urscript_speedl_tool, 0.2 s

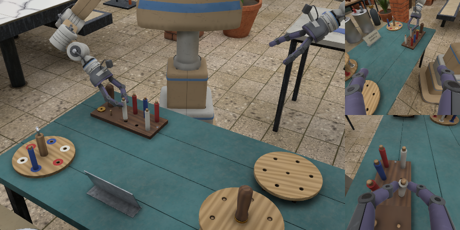R -179 675 1070, 66 66 -37, -49 0 -87, 13, tips 0 -14 147, 0 16 147. L 338 457 1018, -82 56 -6, -4 5 100, 126, tips 0 75 146, 0 -74 147. Base. Camera 776, 0 57 82, 100 0 0

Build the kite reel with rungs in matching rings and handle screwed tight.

speedl(in_tool([0.028, 0.097, -0.123, -0.30, 0.00, 0.25]), a=5) # right
rq_move(255) # right
set_thumb([0.000, 0.085, -0.043]) # right
set_index([0.000, -0.122, -0.073]) # right
speedl(in_tool([0.000, 0.000, 0.000, 0.00, 0.00, 0.00]), a=5) # left
rq_move(0) # left
set_thumb([0.000, 0.000, 0.000]) # left
set_index([0.000, 0.000, 0.000]) # left
set_base([0.000, 0.000, 0.00])
